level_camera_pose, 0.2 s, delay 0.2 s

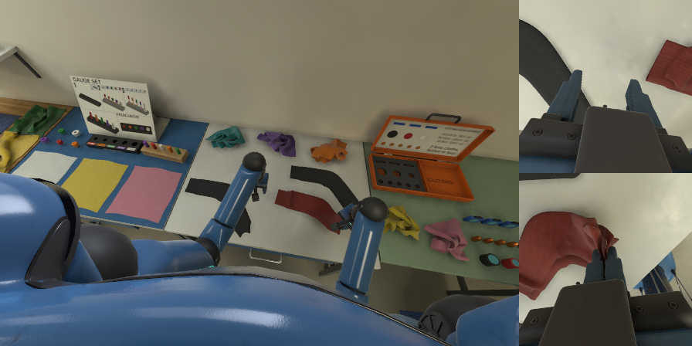R 327 750 230, 2 99 11, 52 9 -85, 7. L -13 752 388, 2 100 8, 98 0 -18, 60. Base. Head 10 58. Camera 1644, 0 85 53, 100 0 0
R582688307502599511552509415007 L497688347502600508598500482060 B500500500 E500500

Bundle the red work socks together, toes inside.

R586699302501600504539503408005 L497688347501600508598500482060 E501500
